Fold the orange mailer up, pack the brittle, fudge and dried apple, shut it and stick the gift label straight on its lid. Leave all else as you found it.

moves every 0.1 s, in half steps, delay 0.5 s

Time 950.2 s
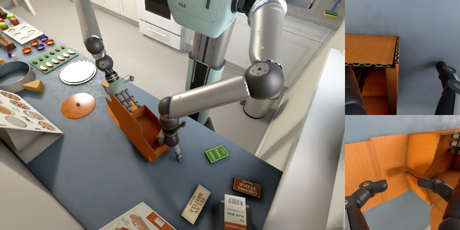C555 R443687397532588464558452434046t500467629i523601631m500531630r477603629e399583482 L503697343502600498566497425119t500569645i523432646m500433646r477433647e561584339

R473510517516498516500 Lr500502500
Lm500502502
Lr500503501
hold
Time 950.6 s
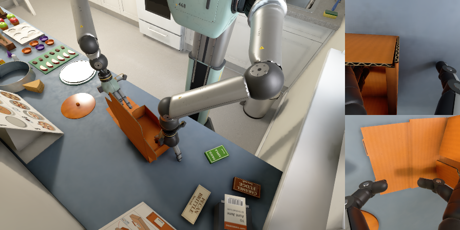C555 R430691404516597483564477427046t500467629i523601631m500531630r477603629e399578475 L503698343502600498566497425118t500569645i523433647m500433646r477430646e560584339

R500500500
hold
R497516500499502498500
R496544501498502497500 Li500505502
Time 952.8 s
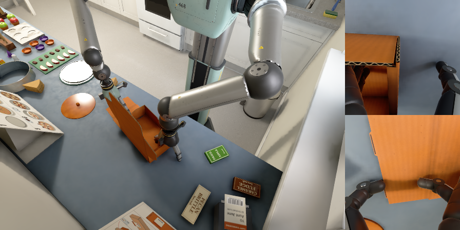C555 R429701404510599489565485426049t500464629i523601631m500531630r477603629e402584467 L503697343502600498566497425119t500569645i523433647m500433647r477433646e561584339

R508472494475500478500t500510497 Li500503501r500501500
R507470493478500479500t500510496
R510468490478500479500
R514470485475500478500
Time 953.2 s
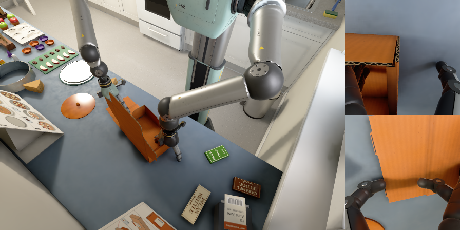C555 R428698404517597481563474427049t500464632i523601631m500531630r477603629e399583477 L503697343502600498566497425119t500569645i523433647m500433647r477432646e561584339

R523470477474500477500t500507498 Li500502501
R530480469479500481500 Lr500501501
R533500464485498486500t500504502
R535516463490498493500
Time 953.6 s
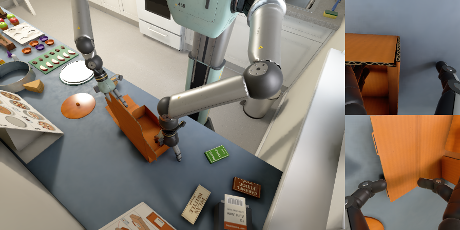C555 R428692404530589466558455433046t500467630i523601631m500531630r477603629e398582490 L503697343502600498566497425118t500569645i523433647m500433647r477432646e560584339

R535526463t500495508 Lm500498500
R525522473t500492507 Lm500498500
R509504489t500493504 Li500502501
Rt500494503 Lr500503501
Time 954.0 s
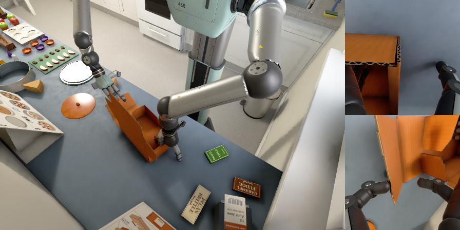C555 R431686401541578453551438441039t500475623i523601631m500531630r477603629e398584495 L503697343503600498566497425118t500569645i523433647m500434647r477432647e560584339

R501498502499500498500t500495502 Lm500500501
Rt500497500 Lr500504501
Li500504502
Lr500504501
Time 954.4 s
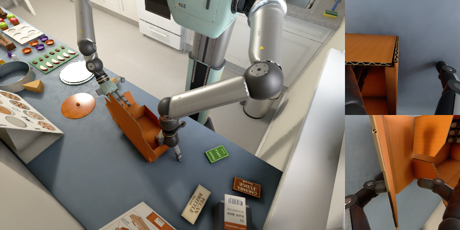C555 R436690395543576451550435443042t500471629i523601631m500531630r477603629e399588490 L503698342502600499566498425120t500569645i523431646m500431646r477430646e561584339

Rt500499500m500502501
R511488502490488507500t500496505m500505505 Lr500504501
R529472506475468517500t500492511m500508510e496482505
R541462513466450529500t500490514m500510513e495476511 Li500504501
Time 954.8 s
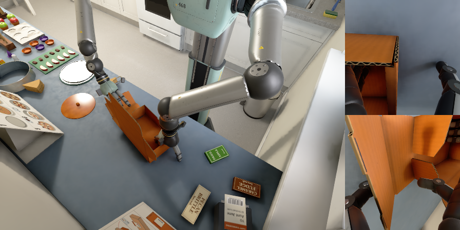C555 R436690395544575451550434443048t500465631i523601631m500531630r477603629e399588490 L503697342502600498566497425120t500569645i523432647m500432646r477431646e561584339

R544460518460440538500t500490512m500510511e495476518
R549462524460434543500t500496507e496474515 Lm500499500
R552466529462432547500t500502502
R558474530464438550500t500508500
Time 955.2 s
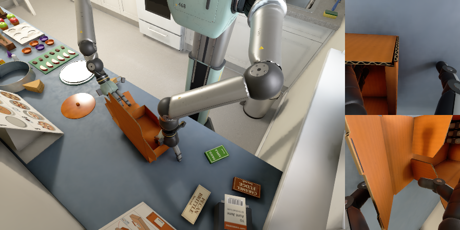C555 R438688395544574450556434450055t500461634i523601631m500535634r477603629e399586491 L503697342502600498566497425119t500569645i523432647m500432647r477432646e561584339

R561486528464446553500t500513498 Li500503501
R557496521469452554500t500512497e500514507
R545500512475458552500t500510497e501518492
R534502500483468549500e501514470 Li500503501
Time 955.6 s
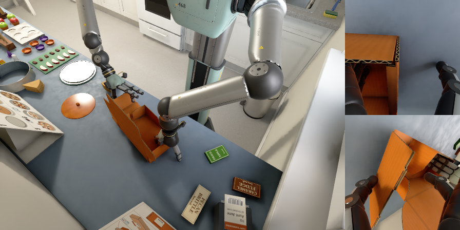C555 R448680400545574449586449501083t500445647i523601631m500546646r477603629e398580495 L503697343502600498566497425119t500569645i523433647m500433647r477433647e560584339

R526502492488478542500e503508452
R525504487492492537500t500501499
R527508483493508535500t500499500
R528510480492520530500t500498500
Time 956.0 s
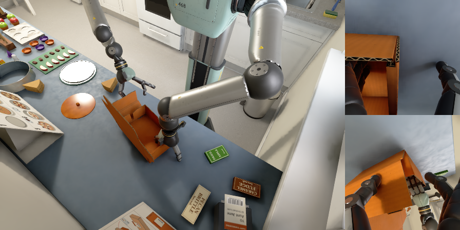C555 R459677405534578447589490544073t500455645i523601631m500546647r477603629e398582496 L503697343502600498566497425119t500569645i523433647m500433647r477433646e560584339

R528512480492522530500t500498500
R519512475495524528500t500497501 Li500503501
R505512465498524521500
R490508458500520514500t500498501
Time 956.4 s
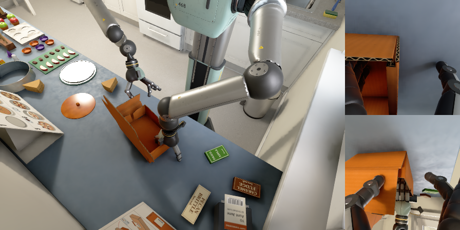C555 R465678403515581444582522553070t500458644i523601631m500546647r477603629e399585484 L503697343502600498566497425119t500569645i523433647m500433647r477433646e560584339

R480504461502512510500t500498501
R487502468509506509500 Lr500504502
R500498476513500508500t500498500
R511494480517498507500e547514421
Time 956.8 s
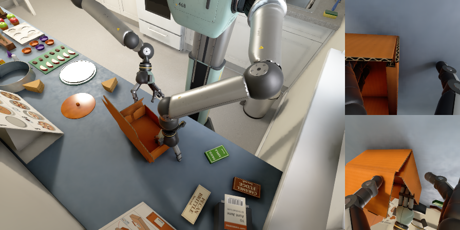C555 R469680398489579440583541538074t500455644i523601630m500546647r477603629e405596467 L503697343502600498566497425119t500569645i523433647m500433647r477432646e560584339

R512496475521496509500e546460384
R515502465531490513500e552436375
R513510464541486510500e547428393
R510516469547484501500e538430422
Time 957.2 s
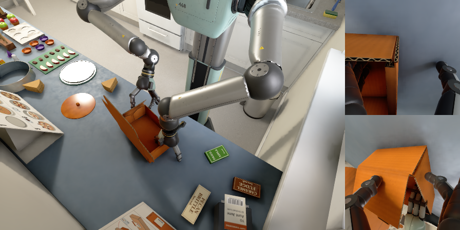C555 R467680391479580444582546535076t500453645i523601630m500546647r477603629e413608461 L503697343502600498566497425119t500569645i523432646m500432646r477432647e561584339

R504518478546486492500t500502501e526442450
R500514486540492487500e517456468
R497512492533498484500t500503501e514468478
R495512493530500484500e513472481 Lr500505501
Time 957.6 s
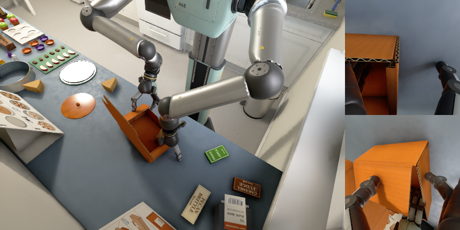C555 R470680385476588458576544548078t500450645i523601630m500546647r477603629e422596438 L503697343502600498566497425119t500569645i523432646m500432647r477432647e561584339

R497510495526500482500t500503500e510474486 Li500504501
R499506496523502474500e501482494
R500508497523506469500
R500508497521508468500
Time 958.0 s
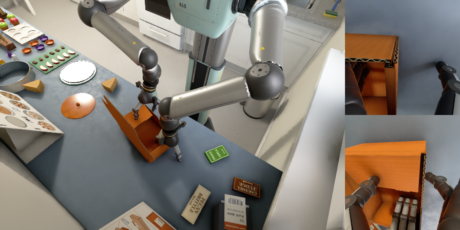C555 R471683381484598485573522565078t500451645i523601630m500546647r477603629e426586429 L503698342501600498566498425120t500569645i523432646m500432647r477432647e561584339

R497514502520504473500 Li500505502m500500501
R491526509522502482500e520508486 Lr500506502
R487530516517496493500e523500481
R482524520510488503500e518500485
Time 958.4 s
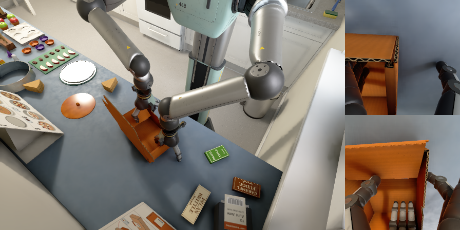C555 R472685380500600503575498566076t500453645i523601630m500546647r477603629e427583428 L503698342501600498566498425120t500569645i523432646m500432646r477432646e561584339

R480516527503472505500e510494490
R480504534497448502500
R480496538494428499500
R480494538497418500500t500501499 Lm500501501
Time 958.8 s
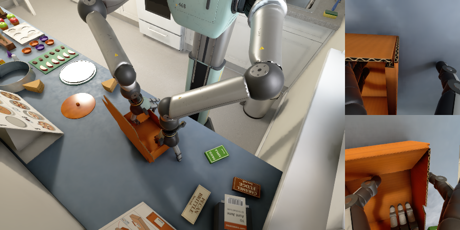C555 R471689382517597518574475562075t500453645i523601630m500546647r477603629e430585426 L503698342502600498566498425119t500569645i523432647m500432647r477432647e561584339

R469496515499436498500
R448500478499476498500 Li500506502
R442502463500520497500t500503500 Lm500503501r500507502
R456502475503558493500
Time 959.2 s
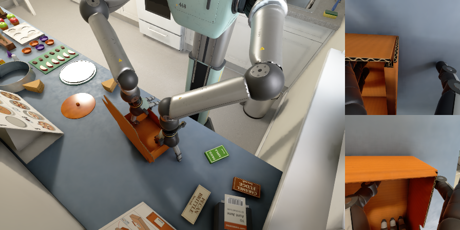C555 R468692387509597522553476581077t500452645i523601630m500546647r477603629e430581425 L503698342501600498566498425120t500569645i523432646m500431647r477432646e560584339

R471502494504576492500
R476502505504576492500 Li500507502m500504501r500508502
R480500507503560493500
R484498499500534497500m500497500 Lm500505501
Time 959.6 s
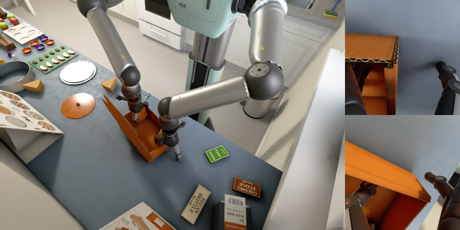C555 R461691386503597522523478595076t500452644i523601630m500546647r477603629e430579424 L502698343502600498566498425121t500569645i523432646m500431647r477432646e560584339

R485496493t500496500m500495500
Rt500495500m500494500
Rt500494500m500492500 Lm500505501
R487496492504522502500t500501500i500496504m500508501
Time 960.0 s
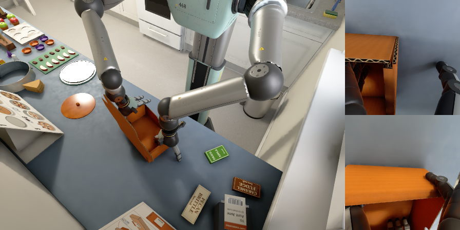C555 R457691385521596519560472575076t500456645i523601630m500550646r477603629e422584432 L502698342501600498567498425121t500569645i523432646m500431647r477432647e560584339

Rt500501500i500488509m500512499 Li500507502r500508502
R488496494t500499500i500491507m500516497 Lm500505501
Ri500488508m500520495
Ri500481510m500520494
